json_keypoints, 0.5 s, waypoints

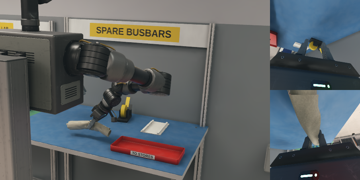R 455 -10 952, -3 57 -82, -100 -4 0, 21. L 665 172 1068, 26 -43 -87, 89 46 4, 44. Base. Camera -820 -798 1514, 89 38 -23, 40 -92 4
{"right": {"points": [458.3, -78.0, 1050.1, 475.6, -8.8, 951.5, 434.8, -10.5, 951.6]}, "left": {"points": [634.6, 223.9, 1171.9, 693.9, 187.2, 1069.1, 636.9, 157.8, 1066.7]}, "base": [0.0, 0.0, 0.000]}

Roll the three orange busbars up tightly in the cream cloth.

{"right": {"points": [459.2, -77.2, 1050.3, 466.3, -8.2, 951.9, 445.8, -9.0, 952.0]}, "left": {"points": [634.4, 222.8, 1170.9, 693.8, 186.1, 1068.1, 636.7, 156.7, 1065.8]}}
